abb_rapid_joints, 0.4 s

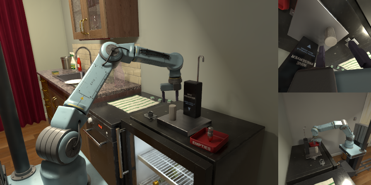R joints -30 46 -50 75 10 85 83, 662 34 153, 5 -1 -100, -79 61 -5, 57. Torso joints 504. Base. Camera -48 -628 474, 56 78 -28, 81 -59 -4
MoveAbsJ [-29.5,45.9,-49.7,74.7,10.3,84.9,82.7], vmax, fine, tool0;
g_MoveTo 57.0;
Set_torso [504.4];
Set_base [0.0,0.0,0.0];

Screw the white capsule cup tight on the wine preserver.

MoveAbsJ [-38.7,32.3,-52.0,93.8,15.9,62.0,77.6], vmax, fine, tool0;
g_MoveTo 65.4;
Set_base [-0.1,0.0,0.0];
